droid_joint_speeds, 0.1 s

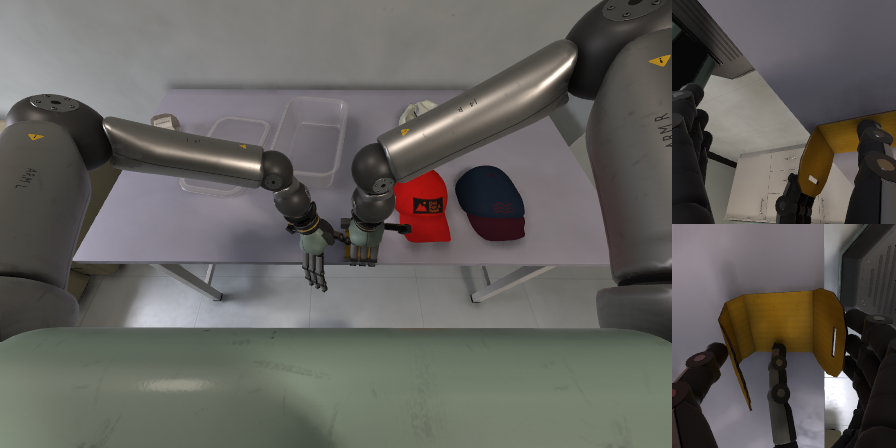R joints 103 14 -124 121 -60 -13 16, 416 -69 817, 16 -2 -99, -98 6 -16, 100, tips 0 -59 145, 23 58 147, 0 58 147, -23 58 147. L joints 85 27 -116 108 -46 6 -44, 375 10 768, -25 -35 -90, 84 -54 -2, 126, tips 0 76 145, 23 -74 147, 0 -74 147, -23 -74 147. Torso joints 705. Base. Head 0 60. Camera 120 1 1414, 50 0 -87, 0 -100 0

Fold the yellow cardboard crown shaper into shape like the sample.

[-0.01, 0.12, 0.03, -0.41, 0.06, 0.47, -0.47, 0.21, 0.000, 0.000, 0.000, 0.000, 0.000, 0.000, 0.000, 0.000, 0.000, 0.000, 0.000, 0.000, 0.00, 0.00, 0.00, 0.00, 0.00, 0.00, 0.00, 0.07, 0.000, 0.000, 0.000, 0.000, 0.000, 0.000, 0.000, 0.000, 0.000, 0.000, 0.000, 0.000, 0.000, 0.000, 0.000, 0.00, 0.00, 0.00]
